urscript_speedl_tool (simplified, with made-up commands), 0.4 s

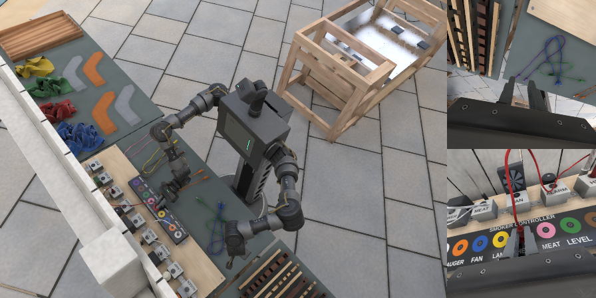R -208 1679 735, -63 55 -55, -66 0 75, 13. L 222 1502 455, 22 94 26, -76 0 65, 27. Base. Camera 1745, 8 83 56, 100 -9 0

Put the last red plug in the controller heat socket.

right: speedl(in_tool([-0.008, 0.000, 0.006, -0.01, -0.01, 0.00]), a=5)
right: rq_move(254)
left: speedl(in_tool([0.000, 0.000, 0.000, 0.00, 0.00, 0.00]), a=5)
left: rq_move(192)
set_base([0.000, 0.000, 0.000])
